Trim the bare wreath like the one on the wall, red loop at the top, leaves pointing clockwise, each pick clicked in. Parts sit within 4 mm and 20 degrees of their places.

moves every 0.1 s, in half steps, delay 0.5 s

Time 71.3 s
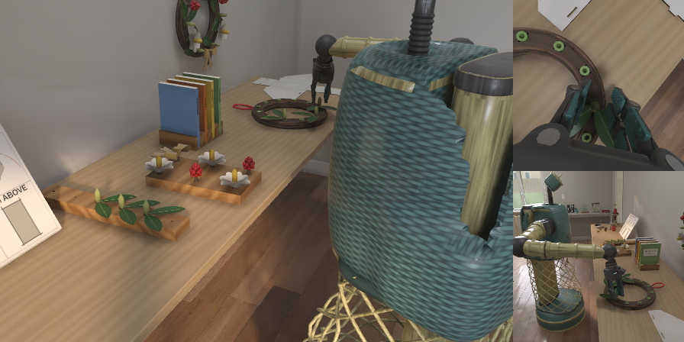C526 R566654759499594533600501500038e668593674

R427498398500488500500
R430502400498488499500
R429502399498488499500
R428500396500490500500
R425500394500488500500e453496515
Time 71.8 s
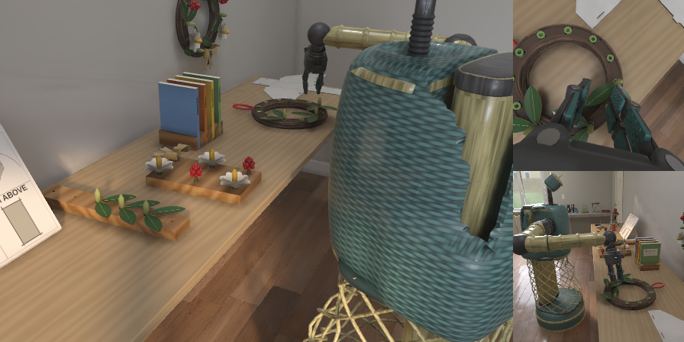C526 R551642738497594534600501508038e666591675

R427500398500488500500e450498516
R429502399499488502500
R429500399499490502500
R430500397498490499500
R429500399498488499500e423492513
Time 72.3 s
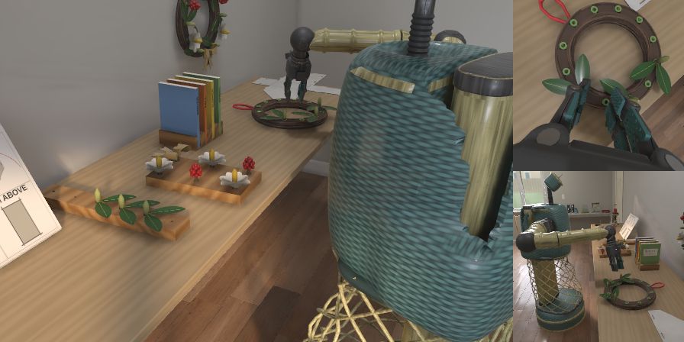C526 R531642711493594534598500519038e656588678

R429500399500488500500e422498512
R430500400500488500500
R429498399500488500500
R429498399500488500500
R429500399500488500500e400494499
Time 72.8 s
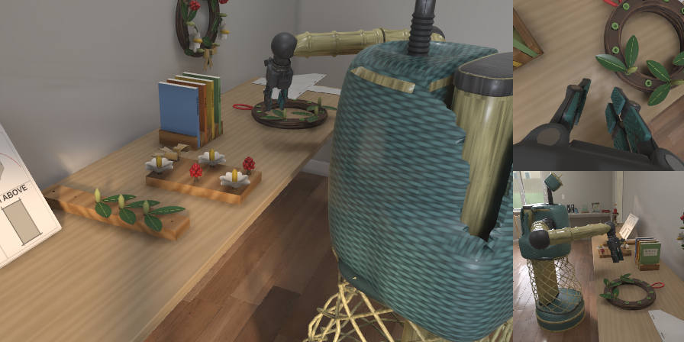C526 R512642683490594533596500529038e638586682

R430500400499490502500e402498495
R429500399499490502500e398494490
R430498397500488500500e392494484
R430500397500488500500
R430502400500488500500
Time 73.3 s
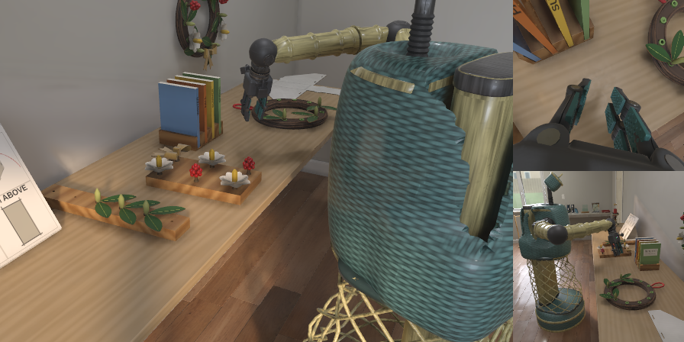C526 R493642656486593533592500539038e612583684

R429500402501488503500e394496469
R430498400501488503500e396496463
R430500400500488500500e394498458
R429500399500488500500e397500454
R429500399499490502500e398498448
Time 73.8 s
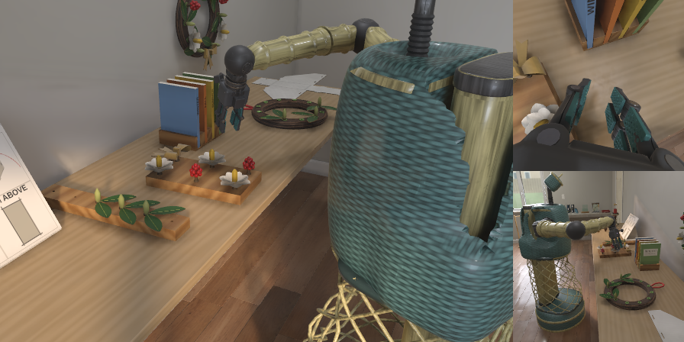C526 R474642628483593531588500548038e583581679

R430500397499490502500e401498443
R430498397501488503500e403500437
R430500400501488503500e408500433
R430500400499488502500e413502432
R430498400499488502500e415502425
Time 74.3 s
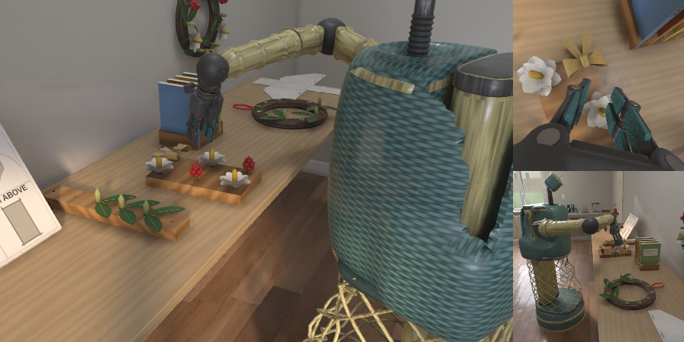C526 R454643601479593530582500557038e554580667

R430498400501488503500e420504424
R429500399501488503500
R428500401500488500500
R429504402500488500500
R434512405501488503500
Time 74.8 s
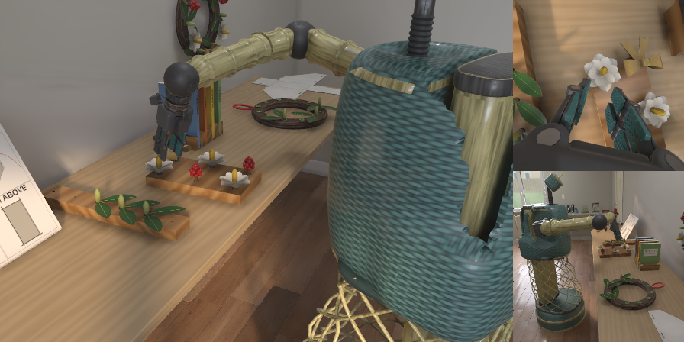C526 R435642573476593527576500566038e528580648

R450524429501492503500
R468530457501496503500
R485520483
R496506495499498502500
hold
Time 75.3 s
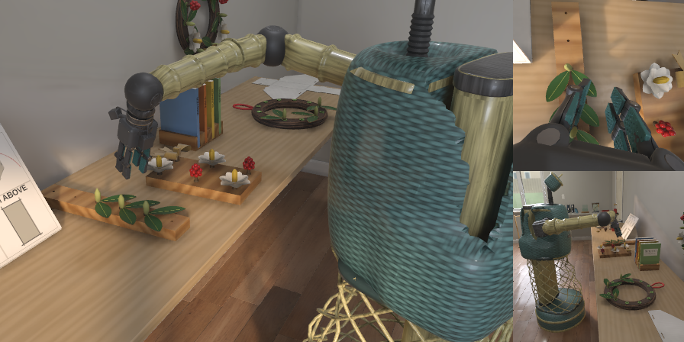C526 R416644545473593525568500573038e508581624

R501500503
hold
hold
R501500503
R501502506
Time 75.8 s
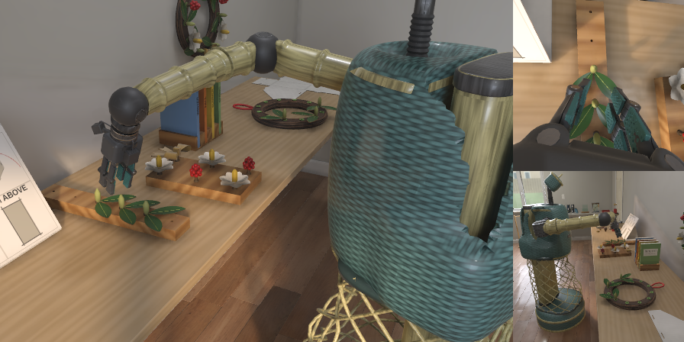C526 R412648539472593525566500575038e504583618

hold
hold
hold
R500516496
R501534494
